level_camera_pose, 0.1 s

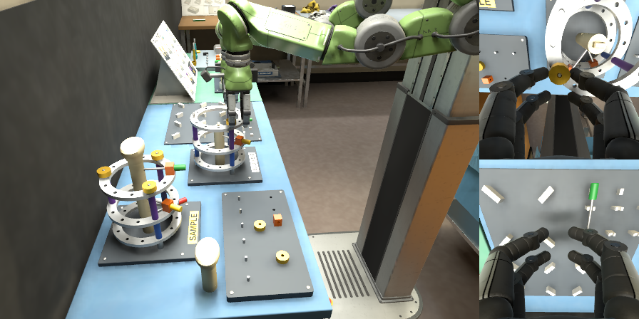R -36 491 1190, 0 100 0, 11 0 -99, 24, tips 18 -20 147, 18 20 147, -18 20 146, -18 -20 146. L -6 391 802, 0 100 0, -9 0 100, 25, tips 19 20 147, 18 -21 147, -18 -19 147, -18 20 146. Base. Camera 564, 0 54 84, 100 0 0
R491623548500600500511500401024t500500500i500500500m500500500r500500500 L499598450500600500491500600025t500500500i500500500m500500500r500500500 B500500500

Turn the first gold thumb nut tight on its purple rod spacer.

Ri500501499 L499598450500600500491500600027t499501499i500499500m500503500r500497500
